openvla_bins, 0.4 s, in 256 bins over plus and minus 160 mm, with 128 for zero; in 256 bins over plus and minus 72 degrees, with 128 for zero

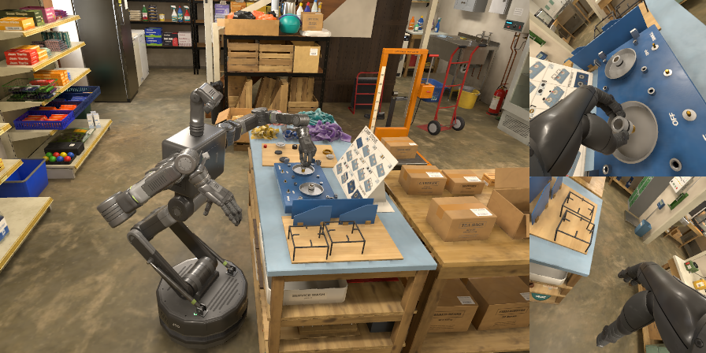R -142 131 1226, -3 87 49, 97 15 -21, 96, tips 15 -12 123, 21 106 124, 4 106 125, -13 107 122, -28 104 102. L 202 -68 1892, -3 87 49, -36 -47 81, 21, tips 15 -28 124, 24 -63 125, 6 -64 125, -10 -43 56, -22 -42 51. Base. Camera 962, 3 -87 -49

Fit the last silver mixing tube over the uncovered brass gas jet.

128 128 128 128 128 128 255 128 128 128 128 128 128 128 128 128 128 128 128 128 128 128 128 135 132 128 128 128 15 128 128 128 128 128 128 128 128 128 128 128 128 128 128 128 128 128 128
